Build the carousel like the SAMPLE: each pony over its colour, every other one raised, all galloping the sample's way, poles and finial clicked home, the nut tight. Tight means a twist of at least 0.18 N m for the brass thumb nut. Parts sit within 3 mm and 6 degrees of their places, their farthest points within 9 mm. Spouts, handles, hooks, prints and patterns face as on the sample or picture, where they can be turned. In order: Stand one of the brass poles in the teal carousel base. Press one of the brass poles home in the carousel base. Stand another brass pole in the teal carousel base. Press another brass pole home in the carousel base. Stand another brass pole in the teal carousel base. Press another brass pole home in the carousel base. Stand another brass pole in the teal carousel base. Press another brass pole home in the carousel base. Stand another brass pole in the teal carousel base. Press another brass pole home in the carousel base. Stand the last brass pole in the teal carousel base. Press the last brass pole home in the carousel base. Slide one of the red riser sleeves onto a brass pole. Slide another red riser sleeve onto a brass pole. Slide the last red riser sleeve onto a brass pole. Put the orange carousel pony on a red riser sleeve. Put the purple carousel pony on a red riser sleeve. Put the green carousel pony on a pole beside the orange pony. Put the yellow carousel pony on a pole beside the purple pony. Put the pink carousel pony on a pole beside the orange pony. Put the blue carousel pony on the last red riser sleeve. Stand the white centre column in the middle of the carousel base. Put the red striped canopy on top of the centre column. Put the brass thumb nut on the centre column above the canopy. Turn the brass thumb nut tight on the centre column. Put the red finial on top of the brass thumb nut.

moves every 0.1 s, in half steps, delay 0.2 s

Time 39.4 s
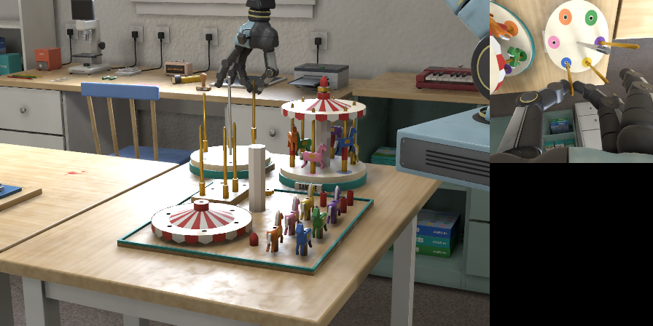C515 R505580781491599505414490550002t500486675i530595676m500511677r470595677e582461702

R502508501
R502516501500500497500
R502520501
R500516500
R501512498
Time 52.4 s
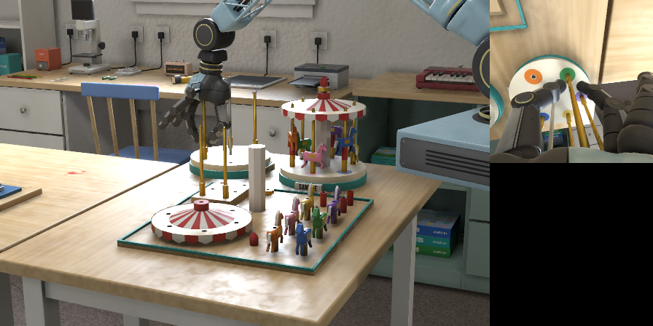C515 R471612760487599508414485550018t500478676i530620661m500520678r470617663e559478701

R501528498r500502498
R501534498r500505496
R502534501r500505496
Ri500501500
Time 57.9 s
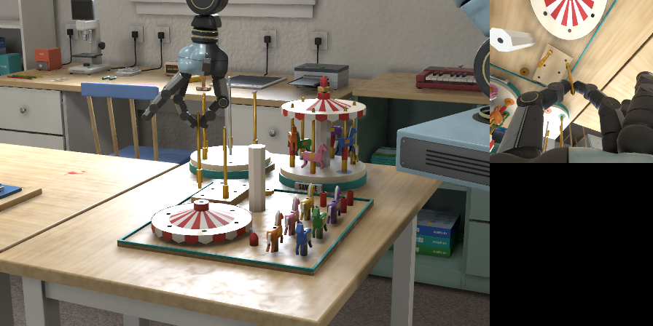C515 R473583691490599499401490489003t500487675i530616664m500513677r470612667e572447671

R511488624500482500500i500492505r500492505
R519496627500484500500i500492505r500492504
R525502629499484502500i500492505r500494503
R534502626499484502500
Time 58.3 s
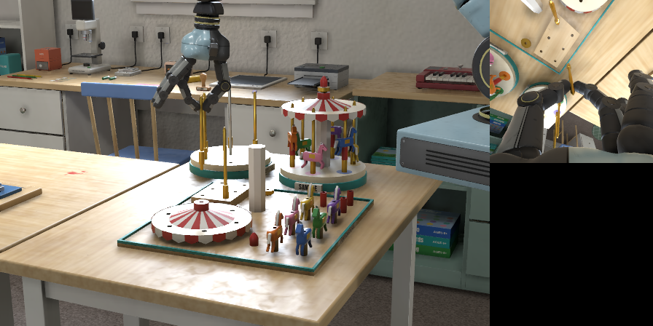C515 R474579715491600498403490478002t500487676i530606671m500513677r470604672e575450682

R541504621502486501500i500497501r500495502
R547504606502492501500
R548504584500496500500i500499500r500495502
R540502557500498500500i500497501
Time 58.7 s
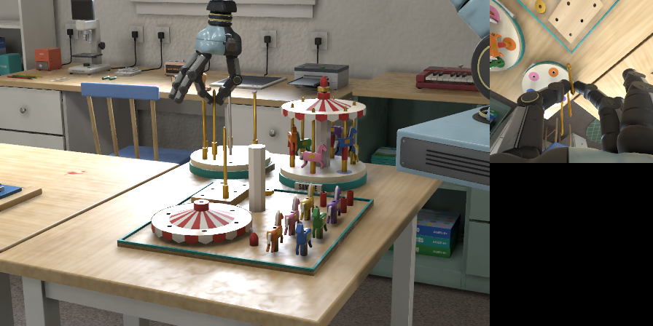C515 R481579740490599496406490468002t500487676i530599675m500513677r470598675e579457695

R528502533i500496502
R513500512
hold
R500500500501500498500
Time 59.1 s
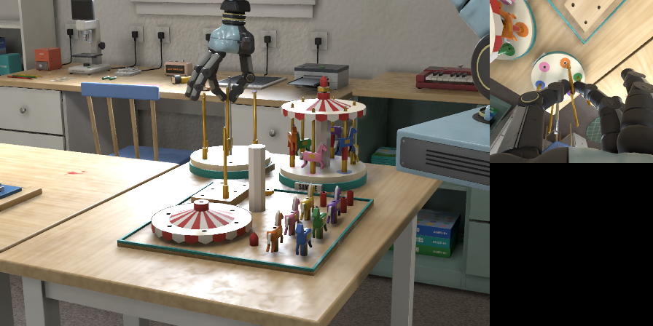C515 R489580750490599496406489466002t500487676i530596676m500513677r470595676e584459701

hold
hold
hold
hold
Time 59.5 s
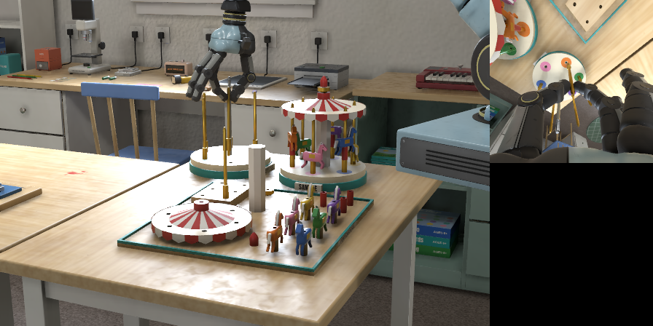C515 R489580751491600496406490466002t500487676i530595676m500513677r470595676e584458701

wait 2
R502502501501500498500
R503506502502500497500
R503510502
R502512501
R500512500
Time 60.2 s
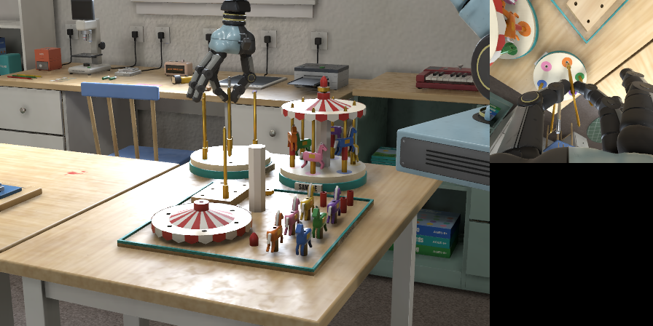C515 R489580751492600497406491466002t500487676i530595676m500513677r470595676e583459700

R500512500
R500512500
R500512500
R500514497
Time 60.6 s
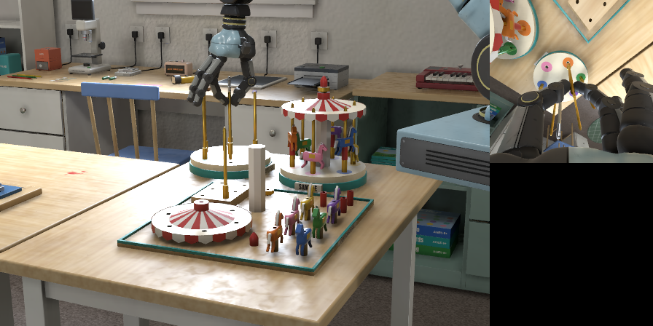C515 R489583751492600497406492466002t500487676i530595676m500513677r470595676e582460701

R501514498
hold
R500502500
hold
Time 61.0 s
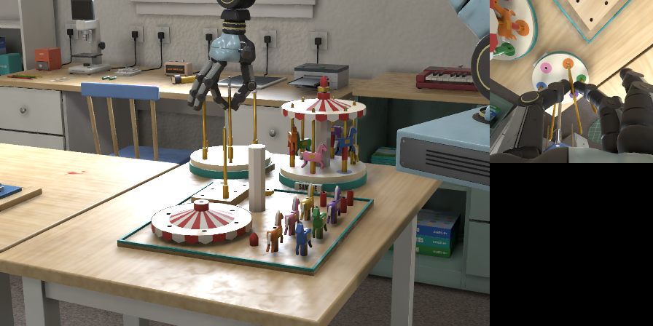C515 R489586751492600497406492466002t500487676i530595676m500513677r470595676e582461702

hold
R500506500
R500512500t500508496i500499500m500488495
R500512500t500503499i500499500m500496499
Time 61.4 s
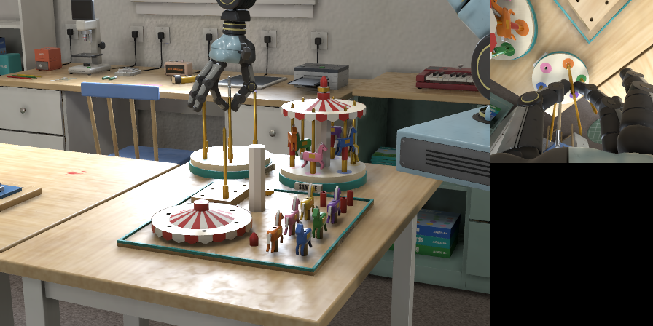C515 R489586751492600497406492466002t500487676i530595676m500513677r470595676e582461702

R500508500t500499500i500501500m500501500
Ri500501500
R500506500t500499500
R500520500t500499500m500500499
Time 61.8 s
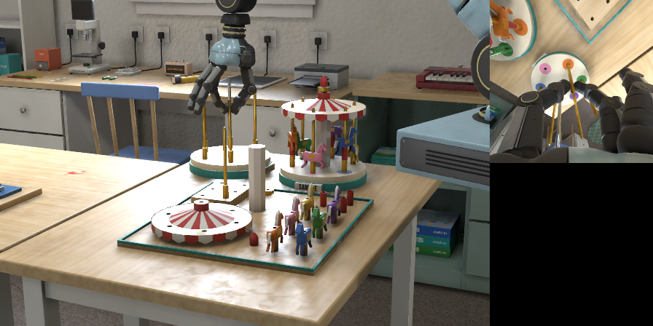C515 R489588751492600497406492466004t500487676i530595676m500514678r470595676e581462702

R501538498498500503500t500497500m500502500
R501564498497500508500t500492500i500509495m500506500r500510495
R502582501496500512500i500517490m500506501r500517491e508536540
R500588500497500510500t500495500i500518489m500504501r500517491e504540542
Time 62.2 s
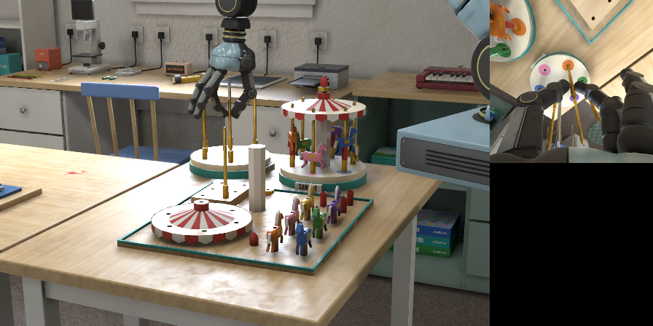C515 R489592751492600497406491466007t500485676i530596676m500515677r470595676e580463704

R500578500498500506500i500516489m500500501r500516489
R500558500i500514490m500499500r500514489
R502542501i500510492r500511491
R502532501i500506495r500507494
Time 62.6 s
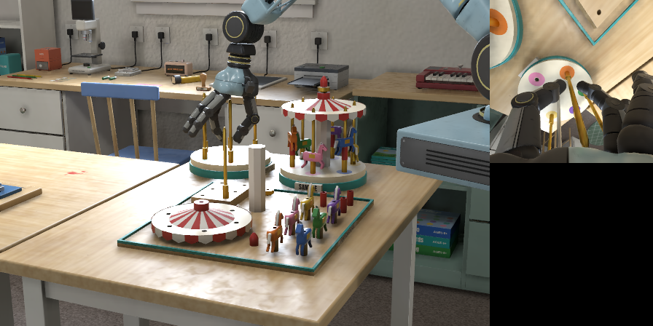C515 R489609751486599495407485466019t500478676i530614666m500520678r470613666e580471711

R501530498i500503497
R501528498r500502499
R501534498
R501532498
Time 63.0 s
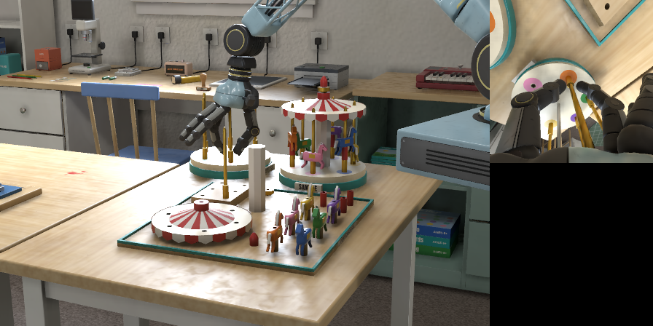C515 R489615751485599495407484466018t500478676i530624658m500519678r470623658e579474713

hold
hold
R502516497
R502496497
R501462498500500500500
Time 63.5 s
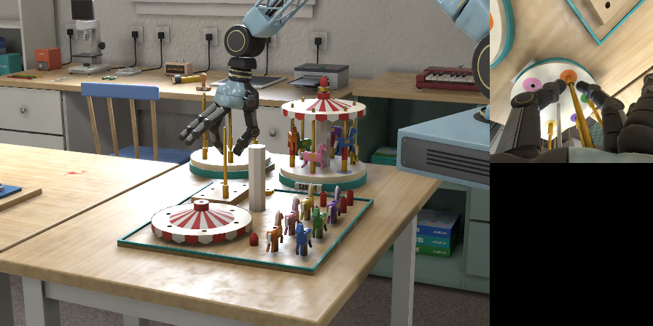C515 R489616751485599495407484466018t500478676i530624657m500519678r470625657e579475714

R500426497t500499500m500501500
R499412494500502500500
R499424487500504500500
R498436462500512497500
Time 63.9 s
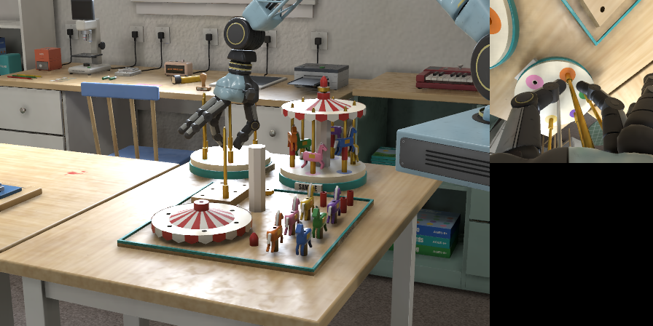C515 R489609751485599495407484467018t500478676i530624657m500519678r470625657e581470711

R499438430501522496500
R497444406501528496500
R497454396501530496500
R497460392501532496500
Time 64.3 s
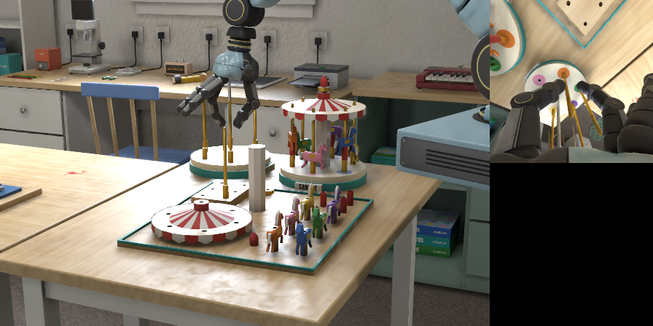C515 R489594743486599496404485475020t500477676i530624657m500520678r470625657e583460702

R498464387501532496500
R498468384501528496500
R500472384498526496500
R498474380498524496500
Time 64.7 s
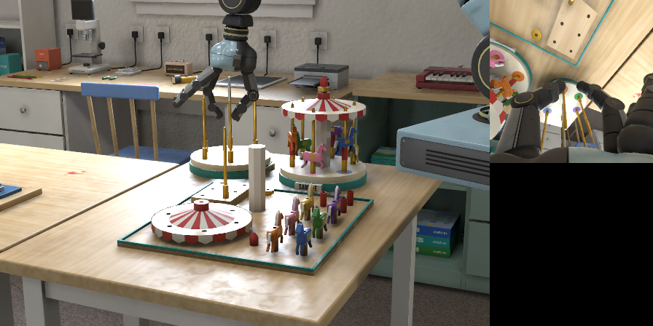C515 R489585721487599500401487496020t500477676i530625657m500520678r470625657e582448684

R497476382500520497500
R497480392500514497500
R499484410500508497500
R500490438
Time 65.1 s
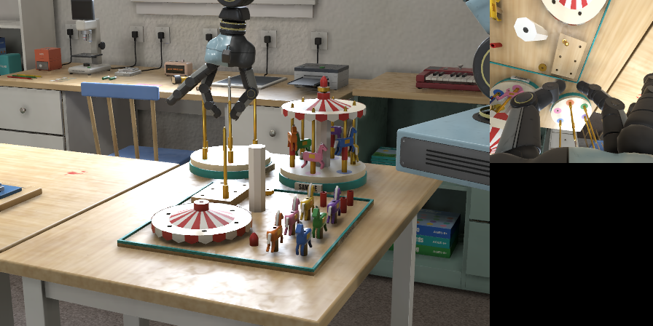C515 R488580698489599502402489514020t500477676i530625657m500520678r470625657e582440668

R499494460
hold
R499500494
R500500500
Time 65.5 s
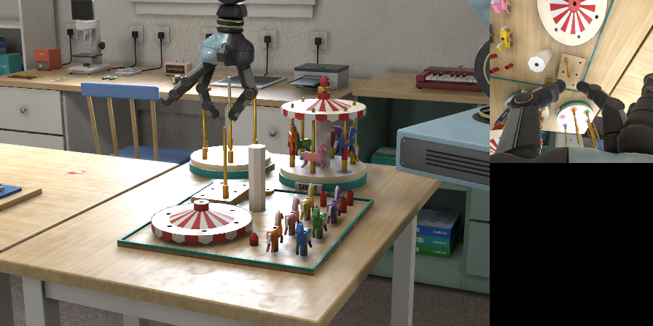C515 R488578683490599502402490517020t500477676i530625657m500520678r470625657e583437660

hold
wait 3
R500516500
R501534498
R501554498
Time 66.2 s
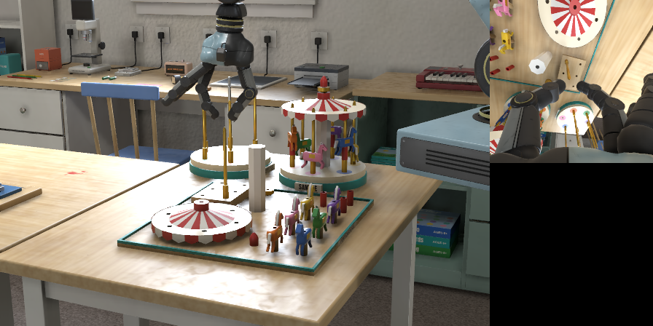C515 R488578682490600502402490517020t500477676i530625657m500520678r470625657e583437660

R500558500t500502500m500498500
R500550500t500505500m500495500
R500534500t500505500
Rt500505500m500495500
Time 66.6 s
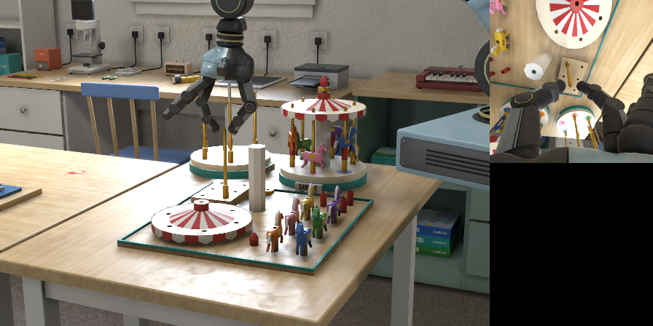C515 R488587682491600502402490517019t500477676i530625657m500520678r470625657e578440662

R502504501t500505500m500495500
Rt500505500m500495500
R500500500t500505500m500495500
R500498500t500502499m500496498
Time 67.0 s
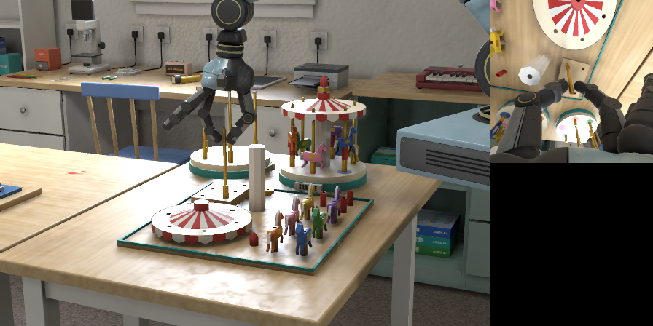C515 R488591682490600502402490517008t500483676i530625657m500514678r470625657e575442663

R500484500t500506497i500496504m500490495r500497502
R500466500t500510495i500493506m500484492r500493506
R500442503t500511495i500493506m500483492r500493506
R503426510500502500500i500492506r500492506
